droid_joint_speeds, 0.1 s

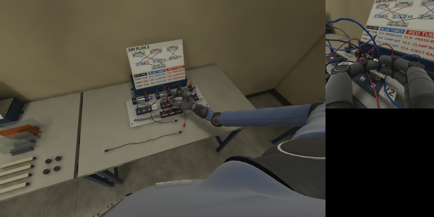R joints 32 65 -83 108 33 -4 144, 744 -287 87, 86 49 -16, 50 -86 3, 3, tips 0 -15 159, 15 9 161, -15 12 161. Torso joints 884. Base. Head -16 53. Camera 126 -30 829, 57 -17 -80, -28 -96 0

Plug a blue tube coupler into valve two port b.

[-0.02, -0.01, 0.00, -0.03, 0.02, 0.03, -0.01, 1.00, 0.000, 0.000, 0.000, 0.000, 0.000, 0.000, 0.000, 0.000, 0.000, 0.000, 0.000, 0.000, 0.00, 0.00, 0.00]
